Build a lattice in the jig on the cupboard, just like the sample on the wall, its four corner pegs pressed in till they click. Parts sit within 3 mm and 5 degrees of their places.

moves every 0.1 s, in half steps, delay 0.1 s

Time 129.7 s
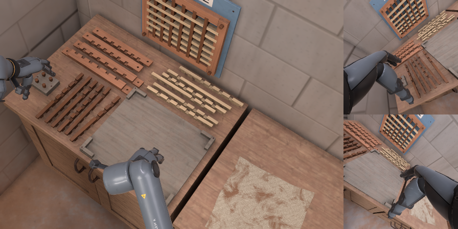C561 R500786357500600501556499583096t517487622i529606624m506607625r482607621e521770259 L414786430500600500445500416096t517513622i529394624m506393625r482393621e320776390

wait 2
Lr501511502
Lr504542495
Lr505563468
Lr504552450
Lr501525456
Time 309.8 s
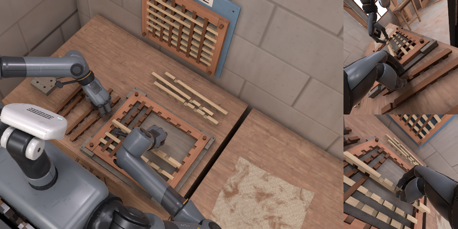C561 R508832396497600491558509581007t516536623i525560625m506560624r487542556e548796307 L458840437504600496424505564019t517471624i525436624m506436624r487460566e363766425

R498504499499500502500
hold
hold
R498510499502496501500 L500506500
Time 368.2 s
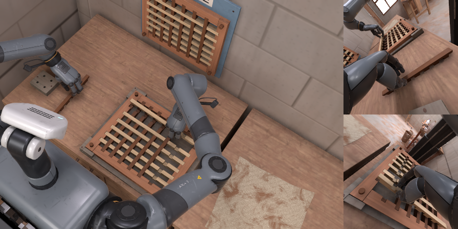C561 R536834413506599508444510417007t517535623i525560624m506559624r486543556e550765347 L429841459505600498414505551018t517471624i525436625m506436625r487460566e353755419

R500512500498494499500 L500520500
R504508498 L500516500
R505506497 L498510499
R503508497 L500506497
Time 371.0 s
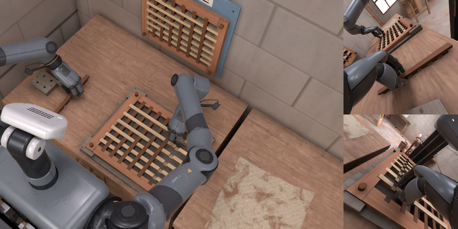C561 R535841412494600496447494416007t517534623i525558624m506558623r486543556e542769354 L429845459505600497414505551018t517471624i525436625m506436625r487460566e353758419

R498504499503500497500t499500500i500499500m500499500
R497504497t500499500i500501500m500501500 Li499505500m500506500
R498504499t500499500i500501500m500501500 Lt500498499i500501499m500502499
R502502501t500499500i500502500m500502500 Lt502484494i499507497m500508496r500500499
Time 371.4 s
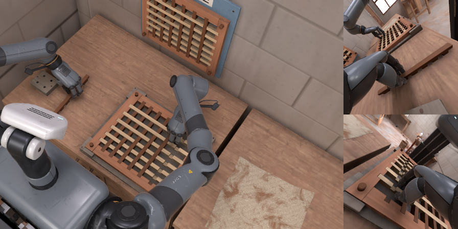C561 R535842412496600498447496416012t517531624i525560624m506559624r486543556e543770353 L429845459505600498414505551011t517468624i525440625m506440626r487460566e353758419

Rt500498500i500503500m500503500 L500498500t504470487i499514494m500514492r500500497
R502498501i500503500m500504500 L500488500t505461480i498519492m500519490
R502494501i500501500 L500474500t505463481i498520492r500500497
R501478498i500499500m500503500e511484496 L503452497r500500497
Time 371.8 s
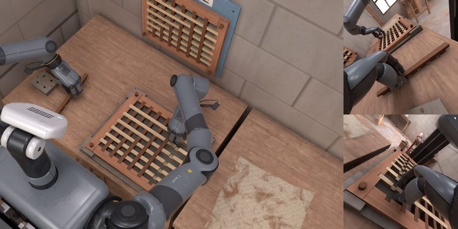C561 R535841413496600497447495416017t517529624i525563624m506562624r486543556e543769354 L429842459505600497414505551008t516465623i525441624m506441625r487460563e353756419

R501464496500504500500i500499500m500501500r500499502e521468491 L509436492
R507456485500516500500i500501500r500499505e536462473 L538442475498500499500r500500497
R515456473500526500500m500500501r500499505e547468458 L568458458498502496500
R520468467500534500500r500499505 L587478445497502495500m500519490r500499497
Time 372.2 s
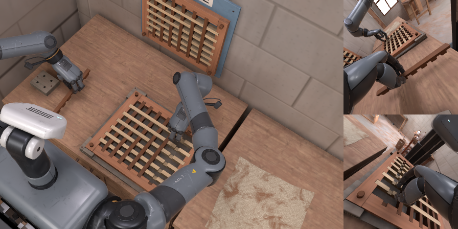C561 R537833410496600498438496422017t517529624i525563624m506564624r487542560e550763349 L436831454506600497414507551007t516465623i525441625m506441625r487460560e353750419

R520484464500536500500r500499505 L592492445497502495500e521528518
R519492463498538499500r500499504 L592498445497502495500
R517492465498538499500m500501500r500499503 L591498444497502495500r500499498
R517490465499536502500r500499502 L589500442497502495500
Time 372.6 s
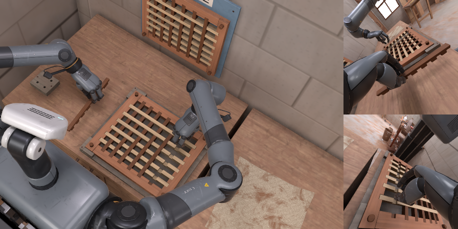C561 R541830402497600499419497442018t517529624i525563624m506564625r487541565e558761336 L456830442509599494415511552007t516465623i525441625m506441625r487458558e358758423

R519490463499536502500i500501501 L591500444498502493500
R520490464500538500500 L591498444498502493500
R520492464500538500500 L591498444
R520492464500536500500 L591498444500500494500e555538521
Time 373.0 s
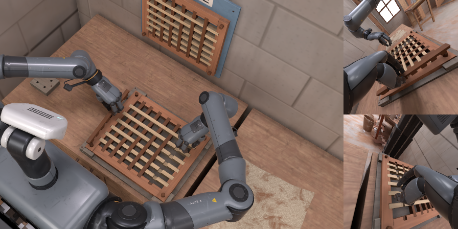C561 R545828395497600500406497466019t517529624i525565625m506564625r487540567e564759322 L476830430512599493416514553007t516465623i525441625m506441625r487458556e368769427

R517492465498536499500 L591498444498502493500
R517490465498536499500 L591500444498502493500
R519490466500536500500 L591500444497502495500
R519492463500538500500 L589500442497502495500
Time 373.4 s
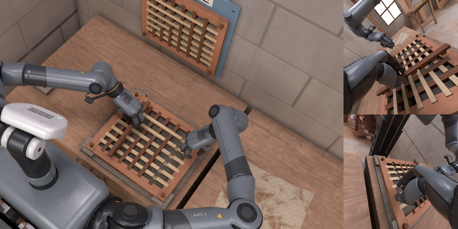C561 R549826388498600500400498493019t517529624i525564625m506564625r487540567e567756309 L496830418516598490418519554007t516465623i525441625m506441625r487458556e382778431

R519492463500538500500 L590500445498502493500
R517490465498536499500 L590500445
R519490466498536499500 L590498445498500493500
R519490466500536500500 L588500447498500493500
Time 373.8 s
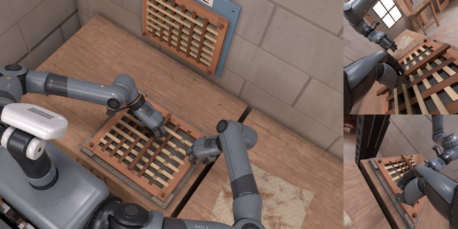C561 R553824380499600500402499521019t517529624i525564625m506564625r487540567e567751295 L516830406519597489419523555007t516465623i525441625m506441625r487458556e400786431

R517490465500536500500 L584504448497502495500
R517492465500536500500 L562512461498502496500
R517492465500538500500 L538518477
R517490465500538497500 L516514490
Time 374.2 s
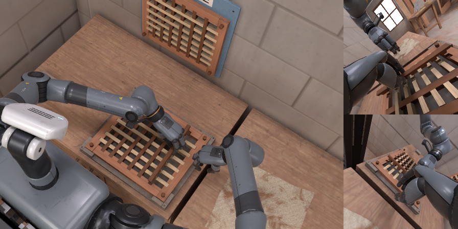C561 R557822372499600501412499547019t517529624i525564625m506564625r487540567e564744283 L530833397522597487421525555007t516465623i525441625m506441625r487458556e413790428

R516490466500534497500
R512492474500526500500
R509494484500520500500
R507498492
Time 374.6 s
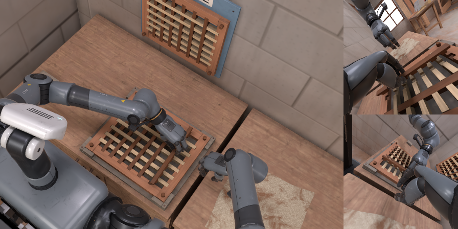C561 R560820367500600501423500564019t517529624i525564625m506564625r487540567e561737275 L530833396522597487421526555007t516465623i525441625m506441625r487458556e414790427

R503500497
hold
hold
hold
hold
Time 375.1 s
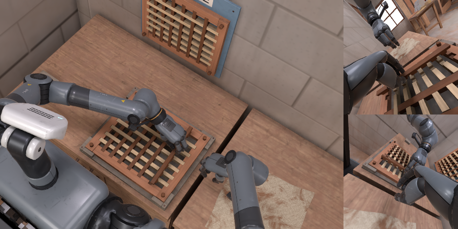C561 R560820366500600501424500565019t517529624i525564625m506564625r487540567e561737275 L530833397522597487420526555007t516465623i525441625m506441625r487458556e414790427

L499514502498502499500
L500526503497506497500
L502522504
L503510505
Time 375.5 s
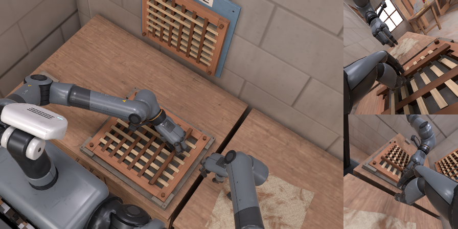C561 R560820366500600501424500565019t517529624i525564625m506564625r487540567e561737275 L531837397523596485422527557007t516465623i525441625m506441625r487458556e414791427

L500508503
L500508500500500500500t507465482i498520491r500499500
L500508497
L497512497
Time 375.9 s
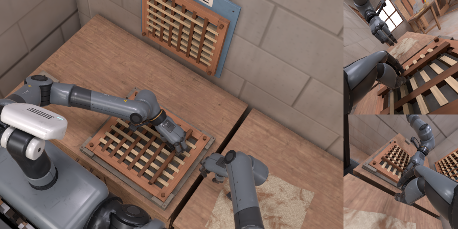C561 R560820366500600501424500565019t517529624i525564625m506564625r487540567e561737275 L531838398523596485422527557007t517465623i525441624m506441625r486457556e414791426

L497516497497500503500
L497520497
L496520499
L493520502
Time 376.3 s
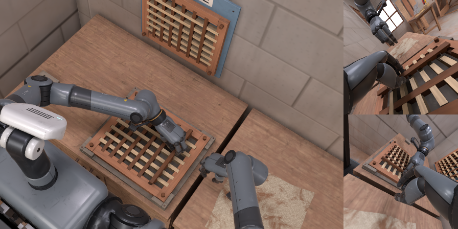C561 R560820366500600501424500565019t517529624i525564625m506564625r487540567e561737275 L530838398523596484422528556007t517465623i525441624m506441625r486457556e414791426

L492522503499502504500
L490522505
L489522506
L489522506
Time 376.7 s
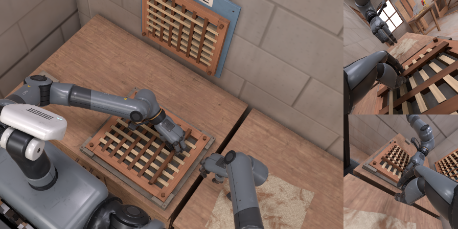C561 R560820366500600501424500565019t517529624i525564625m506564625r487540567e561737275 L529840398522596483423527557007t517465623i525441624m506441624r486457556e413791426

L495512503
L494510500
L498510499500498506500
L503510500501498508500
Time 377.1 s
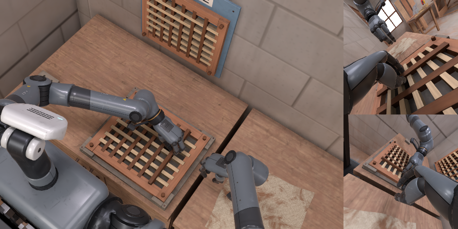C561 R560820366500600501424500565019t517529624i525564625m506564625r487540567e560737275 L529840398521596484422527557007t517465623i525441624m506441624r486457556e413791426

L503508500502500507500
hold
hold
hold
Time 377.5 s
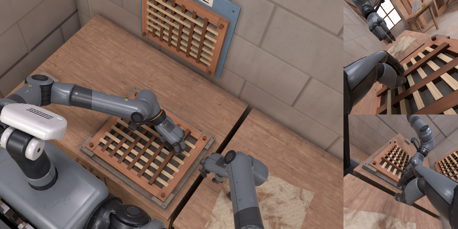C561 R560820366500600501424500565019t517529624i525564625m506564625r487540567e561737275 L529840398518597485421524557007t517465623i525441624m506441624r486457556e415791427

hold
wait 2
L500500500
L500494500500500500500t505465482m500518490
L500488500
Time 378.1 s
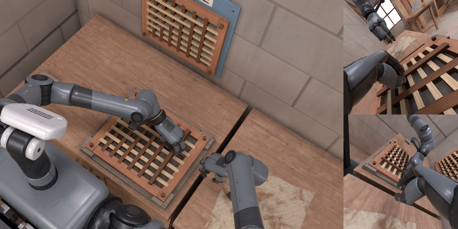C561 R560820366500600501424500565019t517529624i525564625m506564625r487540567e561737275 L529840398518597485421524557007t517465623i525441624m506441624r486457556e415791427

L500486500
L500488500
L498488499
L501486496500500497500
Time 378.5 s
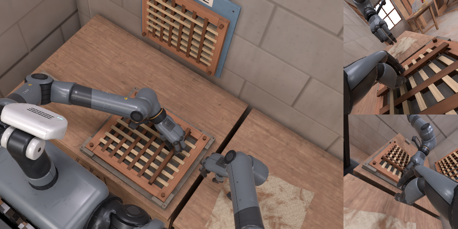C561 R560820366500600501424500565019t517529624i525564625m506564625r487540567e561737275 L529837398519597485422524557007t517465623i525441624m506441624r486457556e414790427

L504484495500500494500
L504486495500500494500
L502488494500500494500
hold
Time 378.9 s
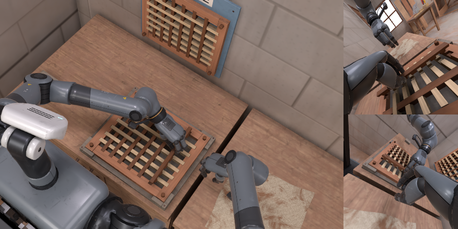C561 R560820366500600501424500565019t517529624i525564625m506564625r487540567e561737275 L530834397522596485423527557007t517465623i525441624m506441624r486457556e414790427

hold
L500500500
hold
L500502500500502500500
L500512500503504500500
L500520500504504498500
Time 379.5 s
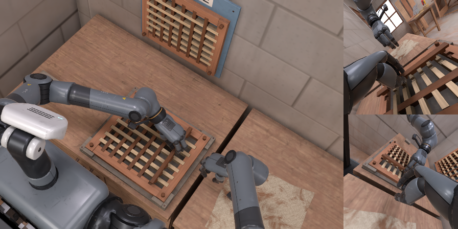C561 R560820366500600501424500565019t517529624i525564625m506564625r487540567e561737275 L530834397523596484423527558007t517465623i525441624m506441624r486457556e414790427

L502518501
L505512504
L503508503
L500506500
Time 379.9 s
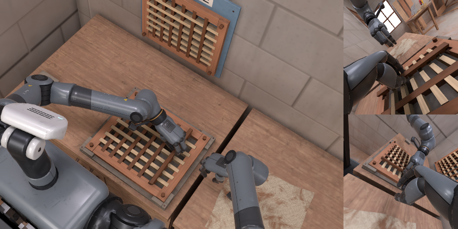C561 R560820366500600501424500565019t517529624i525564625m506564625r487540567e561737275 L531838397523596486424527559007t517465623i525441624m506441624r486457556e415791426

L498508499
L498512499
L500510500499500502500
L500510500497500503500t504465482i498521490e506496502
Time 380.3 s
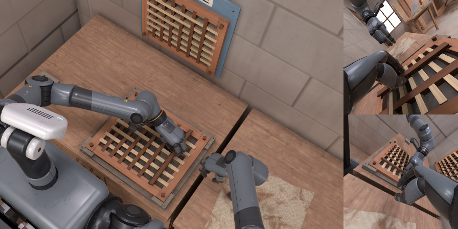C561 R560820366500600501424500565019t517529624i525564625m506564625r487540567e561737275 L530840397523596486424527559007t517465623i525441624m506441624r486457556e415792426

L497506500
L493504505
L492504506500502500500
L493504508
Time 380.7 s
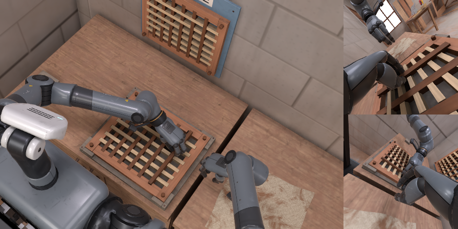C561 R560820366500600501424500565019t517529624i525564625m506564625r487540567e561737275 L530841398522596484424527559007t516465623i525441624m506441624r486457556e414791427

L493504508
L493506508
L493506505
L493506502500500503500
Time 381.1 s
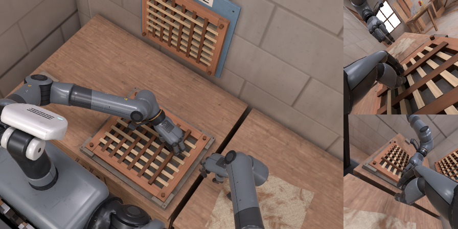C561 R560820366500600501424500565019t517529624i525564625m506564625r487540567e560737275 L529841398522596484425528560007t516465623i525440624m506441624r486457556e414791427

L497506500500500506500
L500506500502500510500
R499500502
L499508502
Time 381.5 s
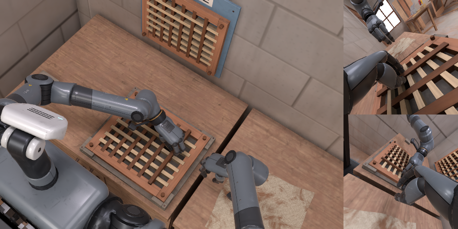C561 R560820366500600501424500565019t517529624i525564625m506564625r487540567e561737275 L529840398519597485423524560007t516465623i525440624m506441624r486457556e415790427

L499508502
hold
L499500502500500500500
hold
hold
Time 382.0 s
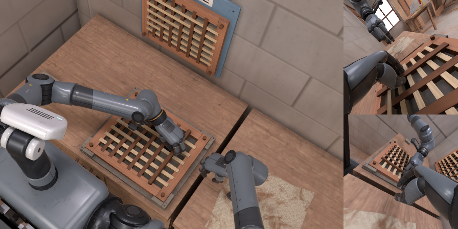C561 R560820366500600501424500565019t517529624i525564625m506564625r487540567e561737275 L529840398519597485423524559007t516465623i525440624m506441624r486457556e415790427

hold
L500500500
hold
R500500500
hold
Lt505467485i498521491m500517492
L499502502t502483494i499510496m500508496
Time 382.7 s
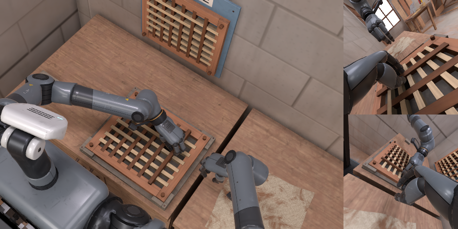C561 R560820366500600501424500565019t517529624i525564625m506564625r487540567e561737275 L529840398519597485423524559007t516465623i525441624m506441624r486457556e415790427

L499506502499500502500t499500500i500499500m500501500
L499508502t500501500m500499500
L499506502t500501500i500499500m500498500
L500504500t500501499i500498500m500498500
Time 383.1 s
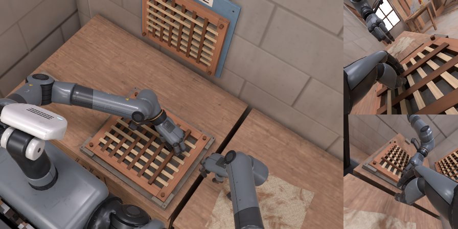C561 R560820366500600501424500565019t517529624i525564625m506564625r487540567e561737275 L529841398519597485423524559012t517467623i525438625m506440624r486457556e415790427

L500502500t500503499i500497499m500497500
L503500497i500497500m500497501
L505498497t500502500i500499500m500497501
L504494495i500501500m500497500
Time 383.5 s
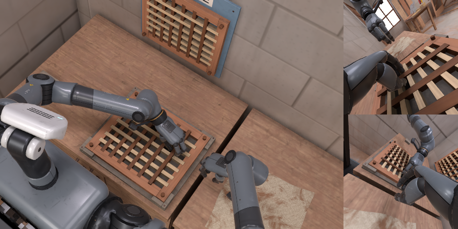C561 R560820366500600501424500565019t517529624i525564625m506564625r487540567e561737275 L530841398518597485423524559017t516470623i525435624m506437624r486457556e416790427

L500488500m500499500r500500501
L495480503r500501505
L489470506500498503500i500499500r500503506
L470464516502496504500r500502507
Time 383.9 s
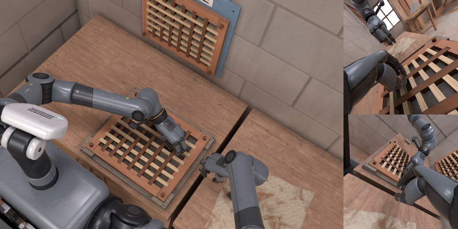C561 R560820366500600501424500565019t517529624i525564625m506564625r487540567e561737275 L529836398518597485423523559018t516470623i525437624m506436624r487458560e415789428

L446462532502492504500t500500501r500501505
L425466544503490505500r500500504
L414472550503488505500
L413474552502488507500
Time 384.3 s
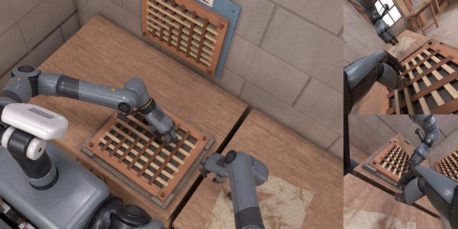C561 R560820366500600501424500565019t517529624i525564625m506564625r487540567e561737275 L514829407516598489418519553018t516470624i525436624m506436624r487460566e400784432

L413474552503488508500
L414474550503488508500
L414476550503488508500
L413476552503488508500
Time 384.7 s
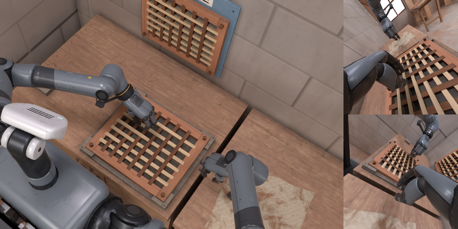C561 R560820366500600501424500565019t517529624i525564625m506564625r487540567e561737275 L496823418512599492412514546018t516470624i525436624m506436624r487459566e381775432

L413474552503488508500e424434490
L415474553503488508500
L415474553502486507500
L416476552502486507500
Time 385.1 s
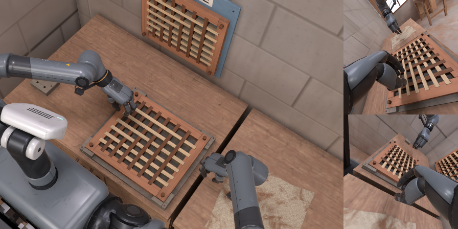C561 R560820366500600501424500565019t517529624i525564625m506564625r487540567e561737275 L477818430507600496408508537018t516470624i525436624m506436624r487459566e365760428

L413476552503488508500
L415474553503488508500
L416474552503488508500
L431478543502490507500
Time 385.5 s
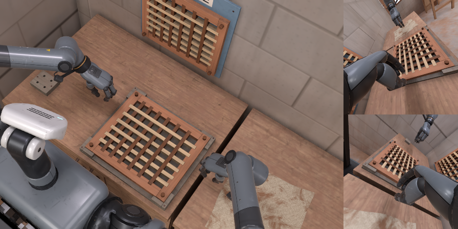C561 R560820366500600501424500565019t517529624i525564625m506564625r487540567e561737275 L458812441502600499404502529018t516470624i525436624m506436624r487459566e355742421

L448484532502492504500
L470492519
L488498508500498503500
hold
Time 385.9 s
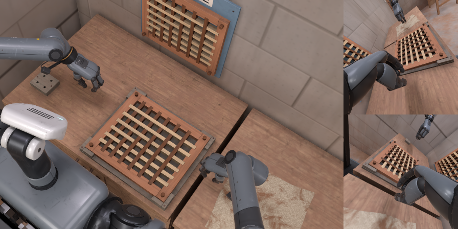C561 R560820366500600501424500565019t517529624i525564625m506564625r487540567e561737275 L451810445500600500403500525018t516470624i525436624m506436624r487459566e353733417

L500500500
hold
hold
hold
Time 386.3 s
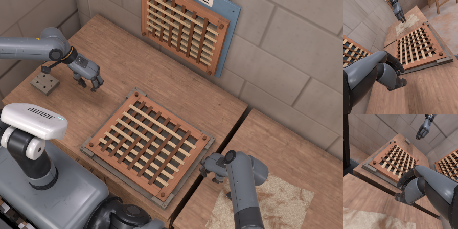C561 R560820366500600501424500565019t517529624i525564625m506564625r487540567e561737275 L451810445500600500403500525018t516470624i525436624m506436624r487459566e353734417

hold
hold
hold
hold
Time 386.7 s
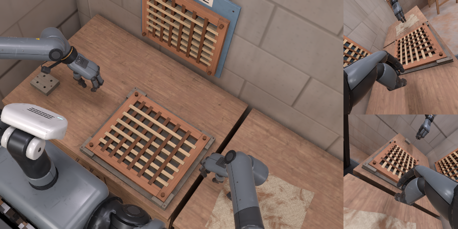C561 R560820366500600501424500565019t517529624i525564625m506564625r487540567e561737275 L451810445500600500403500525018t516470624i525436624m506436624r487459566e353734417

done
